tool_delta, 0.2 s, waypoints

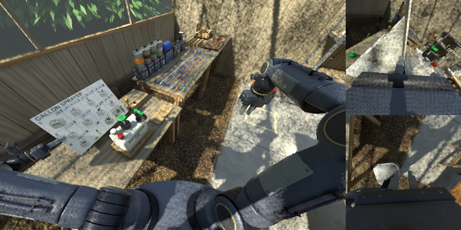R 360 419 383, 0 100 0, 100 0 0, 24. L -616 579 323, 53 17 83, 77 -50 -39, 3. Base. Head 0 49. Camera 798, 0 76 65, 100 -1 0

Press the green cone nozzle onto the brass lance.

R500500500 L520512497499502500497 B500500500
